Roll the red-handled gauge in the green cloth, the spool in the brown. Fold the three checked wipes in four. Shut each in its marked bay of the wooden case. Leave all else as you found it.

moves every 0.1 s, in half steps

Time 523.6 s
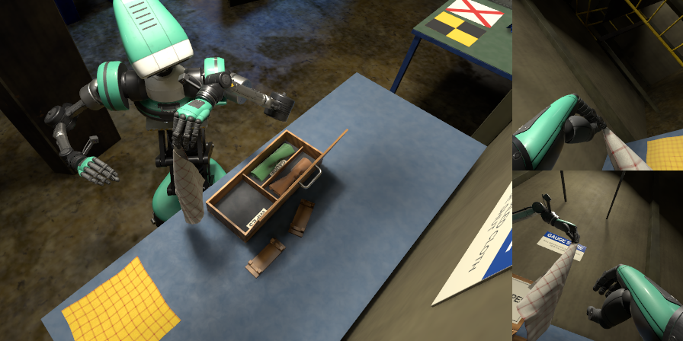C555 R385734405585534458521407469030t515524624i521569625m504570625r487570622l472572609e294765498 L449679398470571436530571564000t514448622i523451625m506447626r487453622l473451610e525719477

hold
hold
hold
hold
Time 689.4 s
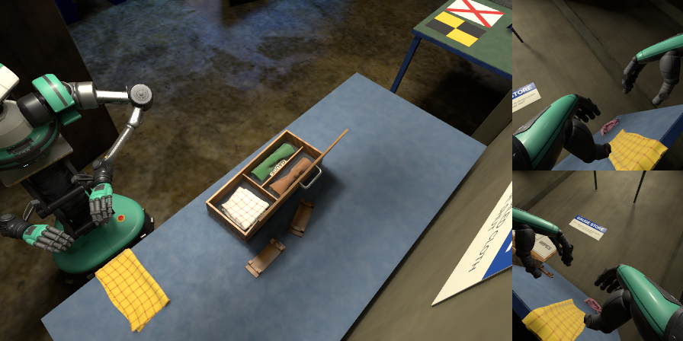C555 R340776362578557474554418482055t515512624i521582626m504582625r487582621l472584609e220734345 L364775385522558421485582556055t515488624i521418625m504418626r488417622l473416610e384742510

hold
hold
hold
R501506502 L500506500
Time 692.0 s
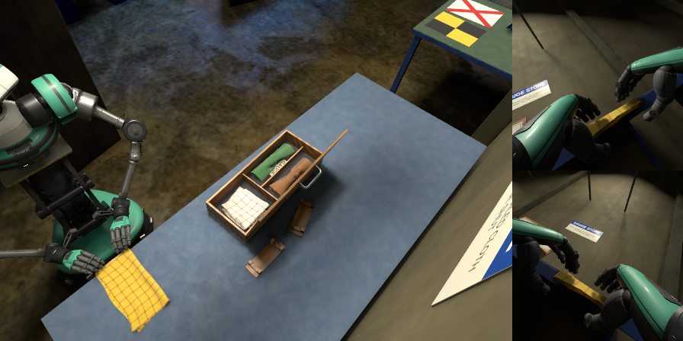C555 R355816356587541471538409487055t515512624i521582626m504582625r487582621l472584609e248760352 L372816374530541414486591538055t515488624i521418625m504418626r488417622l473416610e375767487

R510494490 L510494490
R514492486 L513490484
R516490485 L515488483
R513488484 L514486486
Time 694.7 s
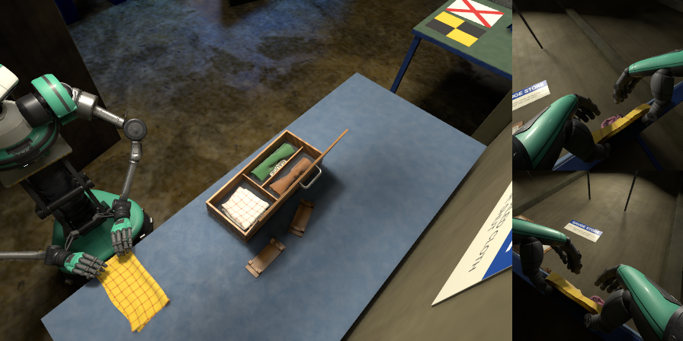C555 R361810351587540471538409487055t515512624i521582626m504582625r487582621l472584609e250758351 L376809368530541414486591538055t515488624i521418625m504418626r488417622l473416610e377764485

R502494499 L502494499
R503494500 L500494500
R502496499
L500498500
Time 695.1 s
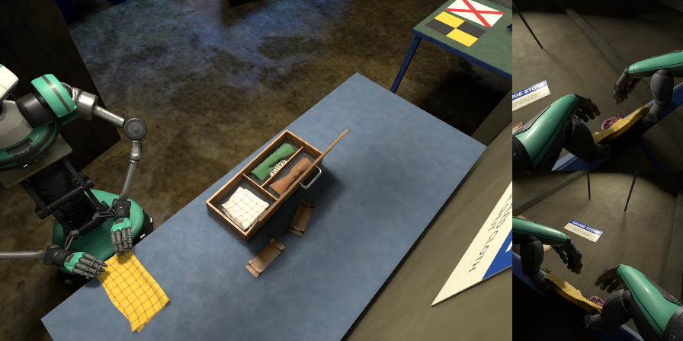C555 R361809351587541471539409487056t515510624i521582626m504582625r487582621l472584609e249757351 L377808368530541414486591538055t515488624i521418625m504418626r488417622l473416610e377764485

Rt500502500
hold
Rt500505500i500497500m500497500r500497500l500498500 Lt500496500i500503500m500503500r500503500l500501500
R498500501t500506500i500495500m500495500r500495500l500496500 L500502503t500494500i500505500m500505500r500505500l500503500
R497502503m500495500l500496500 Lt500494500m500505500r500505500
R497504503i500495500m500495500r500495500l500496500 L500502503t500495500i500505500m500506500r500505500l499503499
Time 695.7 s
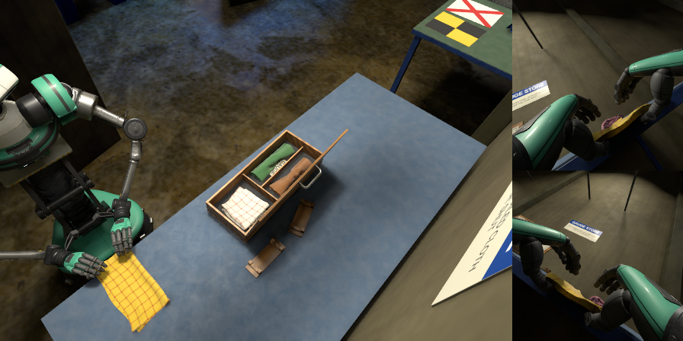C555 R361809351587541471538409487048t516514625i521577626m504577625r487578621l472580609e249757351 L377808368530541414486591538046t515483624i521423625m504423626r488422622l473419610e377764485

R496504501t499504500i500494500m500495500r500495500l500496500 L500502503t500496500i500505500m500506500r500505500l499503499
R496502501t499504500i500494500m500495500l500496500 L498502504t500496500i500505500m500506500r500505500l500503500
R496500501t499504500i500494500m500495500r500496500l500496500 L498502504t500496500i500505500m500506500r500505500l500506500
R497500503t500505500i500494500m500495500r500496500l500496500 L500500503t500496500i500505500m500506500r500505500l500506500
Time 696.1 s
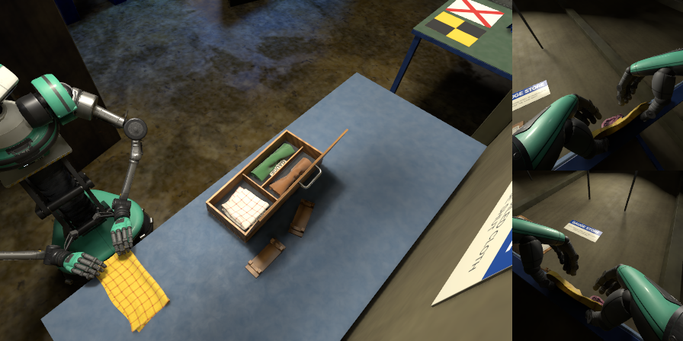C555 R360810351587540471538409487037t515519625i521570626m504571625r487573621l472575609e249758351 L376809369530541414486591538034t515479624i521429625m504430626r488428622l473424609e377764486

R496502501t500505500i500494500m500495500r500496500l500496500 L500500503t500496500i500505500m500506500r500505500
R496502501t500505500i500494500m500495500r500496500l500496500 L500500503t500496500i500505500m500506500r500505500l500505500
R496500501t500505500i500494500m500495500r500496500l500495500 L498500504t500495500i500505500m500506500r500505500l500505500
R497500503t500505500i500494500m500495500r500496500l500495500 L498500504t500495500i500505500m500506500r500505500l500505500
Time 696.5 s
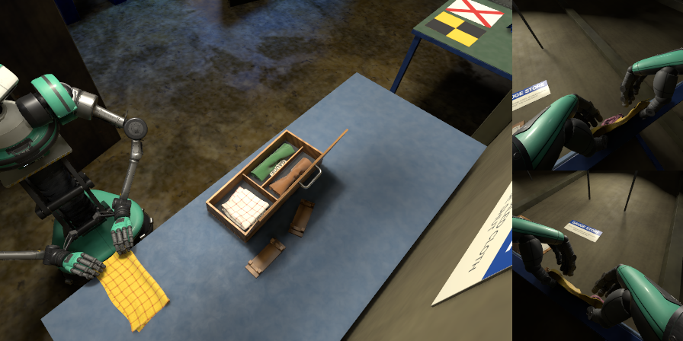C555 R359810352587540471538409487024t515524625i521563626m504565625r487568621l472570609e248758351 L376809369530541414486591538023t515474625i521435625m504437626r488434622l473431609e377764486

R497500503t500505500i500494500m500495500r500496500l500495500 L500502503t500495500i500505500m500506500r500505500l500505500
R497502503t500506500i500493500m500494500r500496500l500494500 L500502503t500495500i500505500m500506500r500505500l500505500
R497502500t500506500i500493500m500494500r500496500l500494500 L500502503t500495500i500505500m500506500r500505500l500505500
R497502500t500505500i500493500m500494500r500496500l500494500 L498502504t500495500i500505500m500506500r500505500l500505500
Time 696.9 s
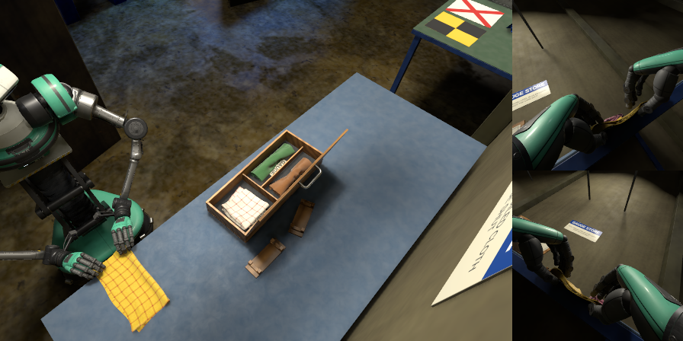C555 R359811352587540471538409487010t515531625i521555626m504558626r487563621l472563609e248758351 L376810370530541414486591538010t515468625i521441625m504445626r488440622l473437609e377764487

R496504501t500506500i500493499m500494500r500496500l500494500 L498504504t500495500i500505500m500506500r500505500l500505500
R497506503t500506500i500493498m500494500r500496500l500494500 L497506503t500495500i500505500m500506499r500505500l500505500
R497506503t500506500m500494500r500496500l501494500 L498506501t500495500i500506500m500506499r500506500l500505500
R498504501t500506500m500494500r500496500l501494500 Lt500494500i500506500r500506500l500505500
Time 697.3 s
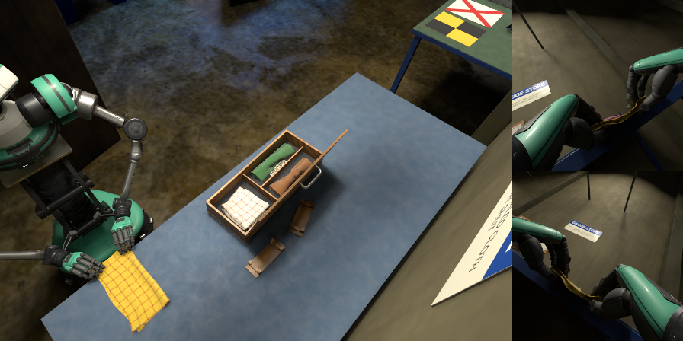C555 R358811352587540470538408487001t515535625i522551626m504553627r487558621l472556610e248758351 L376811370530540414486591538001t515464625i521447626m504449626r488447622l473443609e376765487

Rt500508499i499499500m500494499r500496500l500494500 Lt500493499i500506499m500503499r500506500l500505500
Rt500510499r500496500l500494500 Lt500491499i500506498m500502499r500505500l500505500
Rt500510497i499495498m501495497r500492500 Li500503499m501503498l500506500
Rt501517494i499489496m501492496r500492500 Lt501487496i500507498m501506497
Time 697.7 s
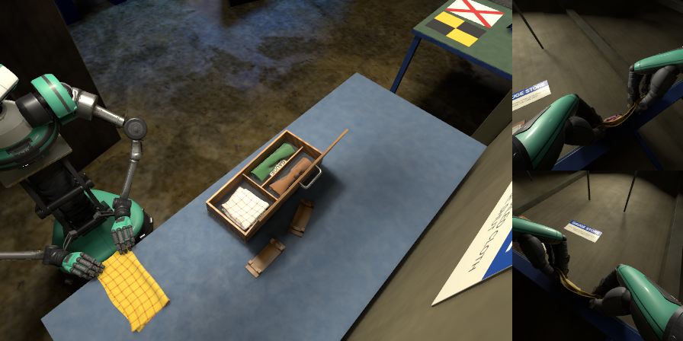C555 R358811352587540470538408487000t515538626i521553626m503552628r487551622l472549610e248759351 L376810370530540414486592538000t515462626i521447626m504448627r487452622l472449609e376765487

Rt502524490i499485494m502489495 Lt502480492i499511496m501509496
Rt502525490i498485494 Lt502476489i498515494m501510495
Lt502476490
Rm500488494
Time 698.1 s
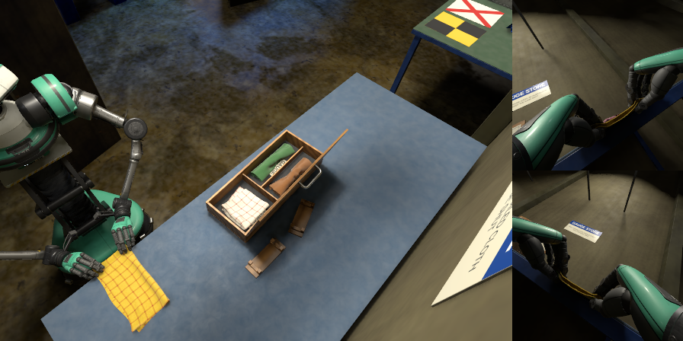C555 R358811352587540470538408488000t515538625i519552626m505552628r487548622l472549610e248759351 L376810370530540413487592538000t514461625i520448626m504448627r487452622l473451609e376765487

L500504500
hold
R499500498 L500500500
R499494498503500503500 L500494500503500500500
R499482498 L500482500
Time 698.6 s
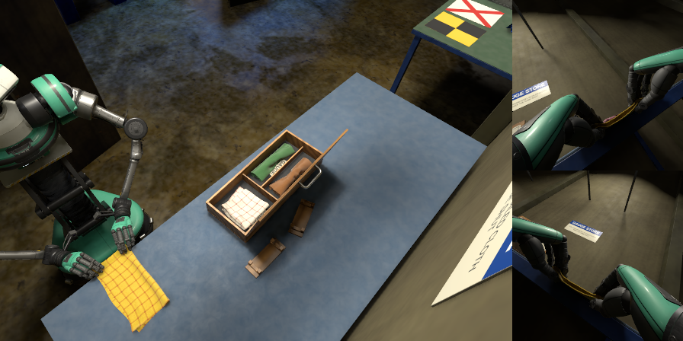C555 R358811352586541471539409487000t514538625i518552626m503552628r487548622l472549610e247758351 L376810370530541414487591538000t514461625i519448626m504449627r487452622l473451609e377765487

R500466500501502504500 L501468502504500502500
R500448500502502506500e483464483 L501450502504500502500
R500434500503500507500 L501436502507500502500
R499424498502500509500 L501426502510500502500e521456526
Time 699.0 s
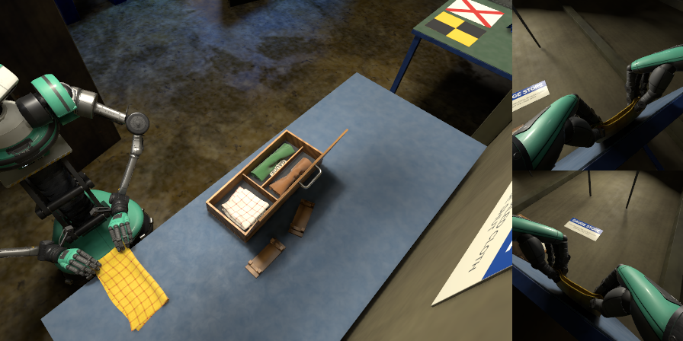C555 R358802352585545471542411485000t514538625i518552626m503551627r487547621l472549610e244752347 L376801370529544415485590542000t514461625i519448626m504450626r488453622l473451609e379760491

R497416500503500510500 L503416500511500504500e521450526
R497412500504502512500 L503412500511500504500e519450526
R497410500504502512500 L501410502511500504500e516450526
R497410500504500512500 L500410503513500503500e515450521
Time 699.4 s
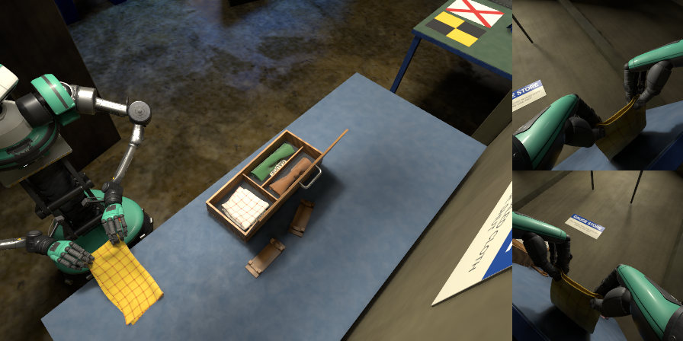C555 R358785352580552472549415482000t515539625i518552626m503550627r487547621l472549610e237741344 L376784370528552419483586549000t514461625i519448626m504450626r488453622l473451609e383750496

R496410498503500510500 L500410503513500503500e514448520
R496412498503500510500 L501412502511502504500e511448517
R496410498503500510500 L501410502511500504500e509446514
R497412500503500510500 L501412502511500504500e507444512
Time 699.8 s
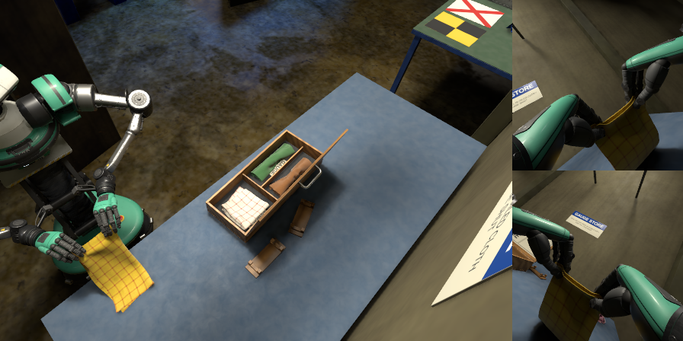C555 R357767353577559474555419480000t515539625i518553626m503550627r487547621l472549610e232730343 L375766371526559423481581555000t514461625i519448626m504450626r488453622l473451609e386739499

R496410501503502510500 L500410503510500502500e505442509
R496412501503502510500 L498412504510500502500
R494410499503502510500 L498410504510500502500
R494412499503502510500e483436511 L499412506510500502500e499468506
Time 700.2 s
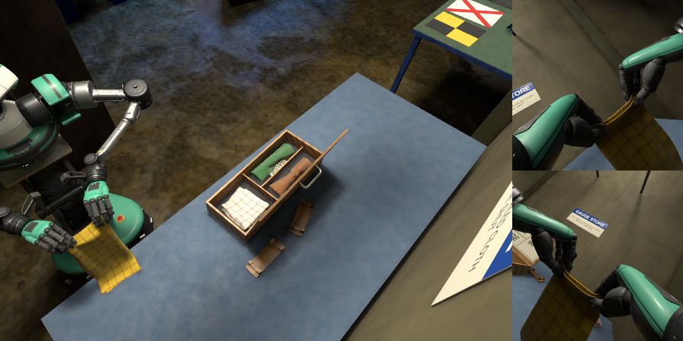C555 R357750353572565475561424478000t515539625i518552626m503550627r487547621l472549610e229718344 L374749371524564427480577561000t514461625i519448626m504450626r488453622l473451609e386728501

R494410499503500510500e486432514 L498410504510500502500e498440507
R494412502503500510500e487434518 L499412506510498502500e493428503
R493408501502502509500e485436520 L501406504510498502500e490426503
R491416502502502509500e490438523 L498416504510500502500e488444502
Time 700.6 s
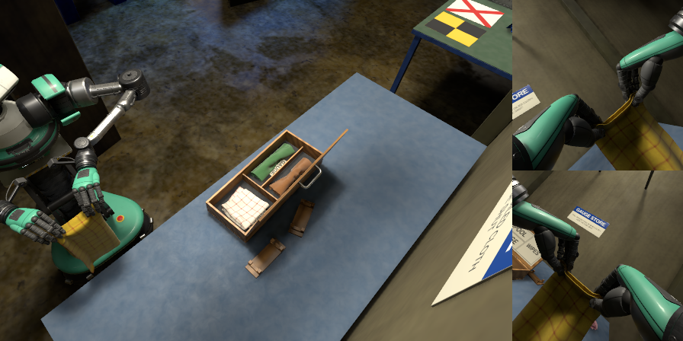C555 R356732354568570476566428477000t515539625i518553626m503549627r487547621l472549610e226705347 L373731372522569432478572566000t514461625i519448626m504450626r488453622l473451609e385716502

R493420501502502509500 L498420504510500502500
R497432500502502509500 L499434506507498502500
R497446500502502506500 L501446504507498502500
R496462498501502504500 L503462503
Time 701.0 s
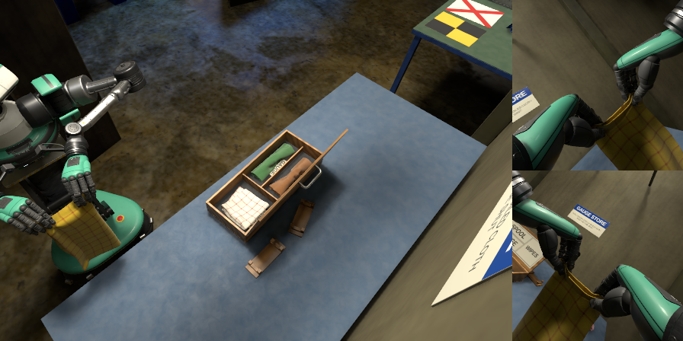C555 R355718355564574477569432475000t515539625i518553626m503549627r487547621l472549610e225695351 L372718373521573435477568570000t514461625i519448626m504450626r488453622l473451609e383708502

R497474497 L504472502
R499486496 L504486502
hold
hold
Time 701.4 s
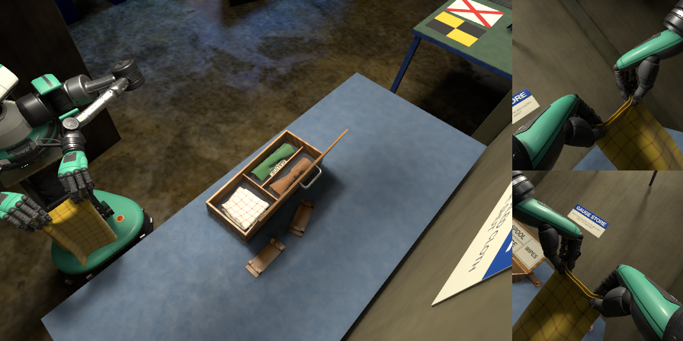C555 R354715356563574477570433475000t515539625i518553626m503549626r487547621l472549610e224694352 L372714373521574436477568570000t514461625i519448626m504450626r488453622l473451609e383706502

hold
hold
hold
hold
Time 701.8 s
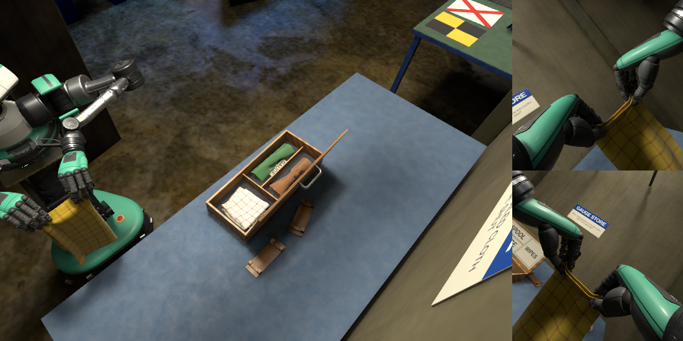C555 R354715356563574477570433475000t515539625i518553626m503549627r487547621l472549610e224693352 L372714373521574436477568570000t514461625i519448626m504450626r488453622l473451609e383706502

hold
hold
hold
hold
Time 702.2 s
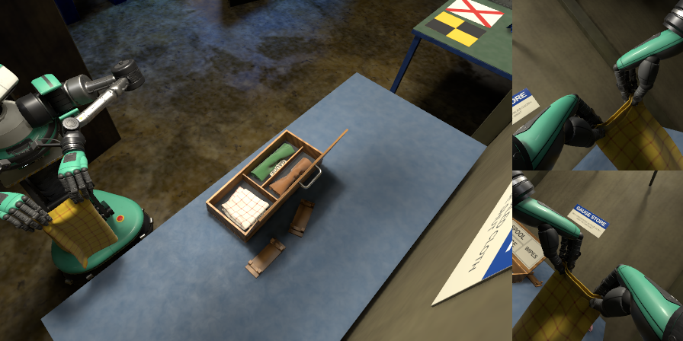C555 R355715356563574477570433475000t515539625i518553626m503549627r487547621l472549610e224693352 L372714373521574436477568570000t514461625i519448626m504450626r488453622l473451609e383706502

hold
B500502501
B501509501
B503517502
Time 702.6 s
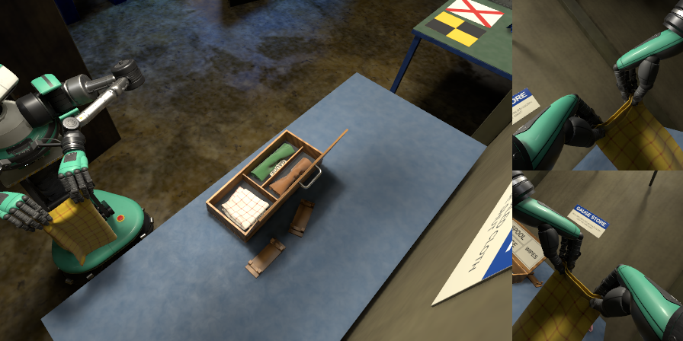C555 R355715356563574477570433475000t515539625i518553626m503549627r487547621l472549610e225694353 L372714374521574436477567570000t514461625i519448626m504450626r488453622l473451609e384706503

B504526502
L515502506501498502500 B505534503
R504500499 B506542504
B507549505
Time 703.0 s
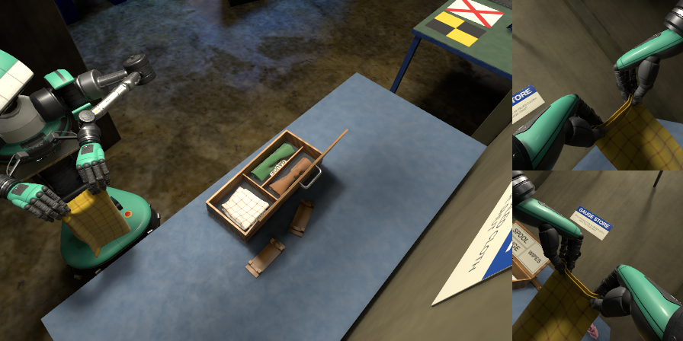C555 R367715365564574478570433476000t515539625i518553626m503549626r487547621l472549610e237694360 L384714383521574436476567570000t514461625i519448626m504450626r488453622l473451609e394706511

B507555505
B508560506
B509564507
B509568507
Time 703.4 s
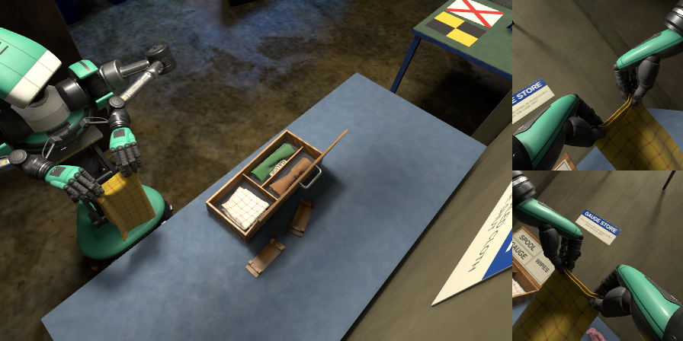C555 R388715381564574479570433477000t515539625i518553626m503549626r487547621l472549610e258694374 L405714399522574437475567570000t514461625i519448626m504450626r488453622l473451609e413706528

B510570506
B510571506
B510571507
B509570507
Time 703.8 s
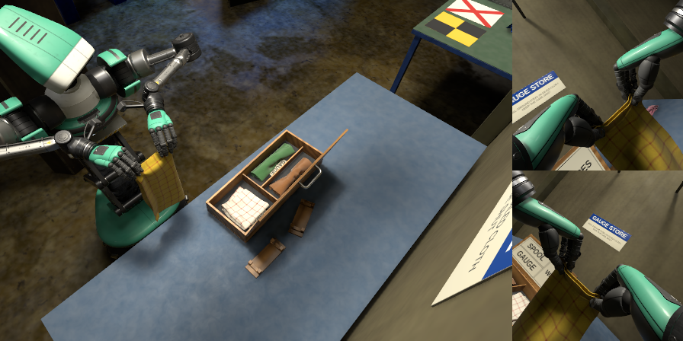C555 R414715401564574480571433478000t515539625i518553626m503549626r487547621l472549610e284694392 L430714419523574437474567569000t514461625i519448626m504450626r488453622l473451609e435706548

B509568507
B509565506
B509560506
B508555505
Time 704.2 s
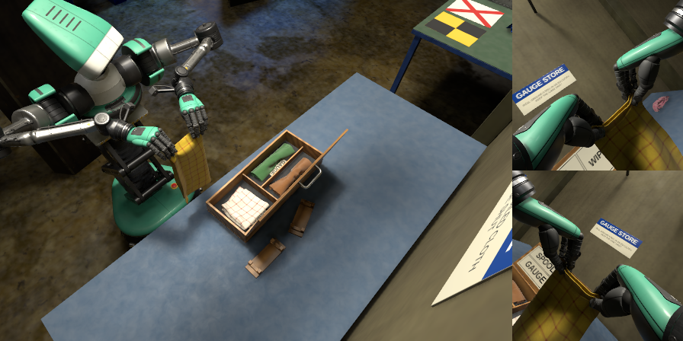C555 R437715420564574481571433480000t515539625i518553626m503549626r487547621l472549610e307693408 L453714439525574437473567569000t514461625i519448626m504450626r488453622l473451609e455706567

B507549505
B506543504
B505535504
B503527503
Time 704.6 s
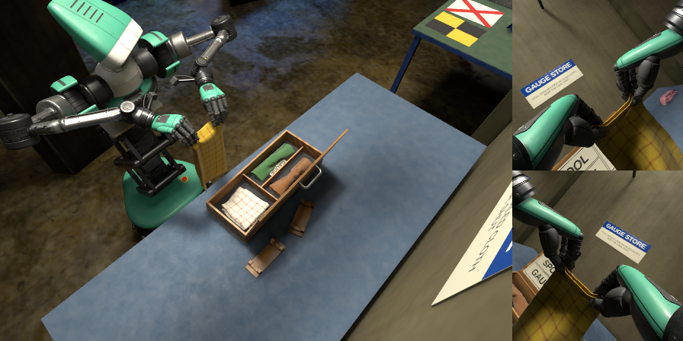C555 R452715433565574482572433481000t515539625i518553626m503549626r487547621l472549610e322693419 L468714452525574438472567568000t514461625i519448626m504450626r488453622l473451609e469706580

B502518502
B501510501
hold
hold
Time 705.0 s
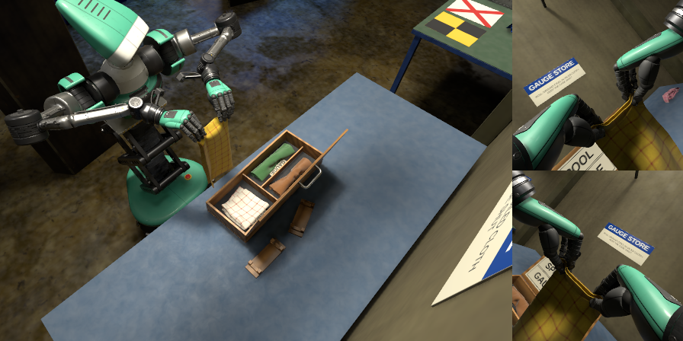C555 R456715437565574482572433481000t515539625i518553626m503549626r487547621l472549610e326693423 L472714456526574438471567568000t514461625i519448626m504450626r488453622l473451609e472706584

hold
hold
hold
R501500502500500500500 L501500502500500500500
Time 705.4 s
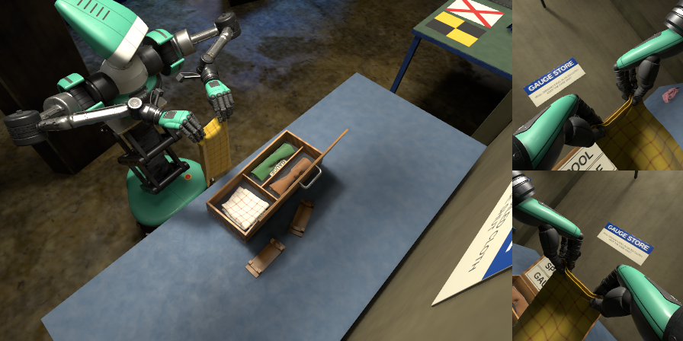C555 R456715437565574482572433481000t515539625i518553626m504549626r487547621l472549610e326694423 L472714456526574438471567568000t514461625i519448626m504450626r488453622l473451609e472706584

hold
hold
hold
hold
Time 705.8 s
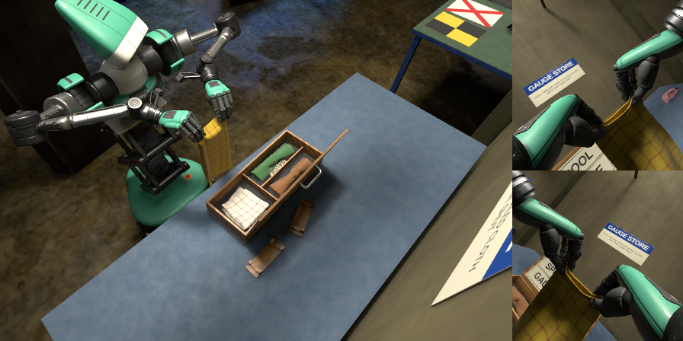C555 R456715437565574483572433481000t515539625i518553626m503549626r487547621l472549610e326694423 L472714455526574438472567568000t514461625i519448626m504450626r488453622l473451609e472706584

hold
hold
hold
hold
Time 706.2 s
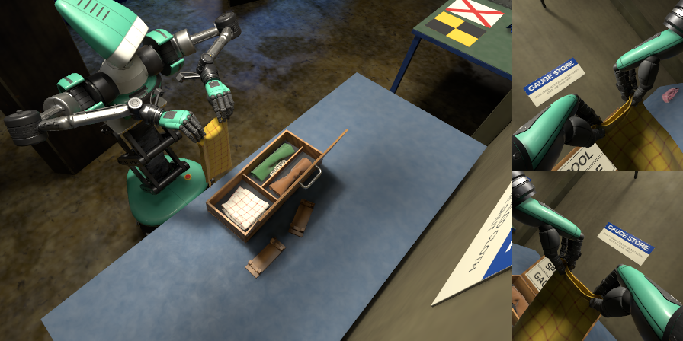C555 R456715437565574482572433481000t515539625i518553626m503549626r487547621l472549610e326694423 L472714455526574438471567568000t514461625i519448626m504450626r488453622l473451609e472706584

hold
hold
hold
hold
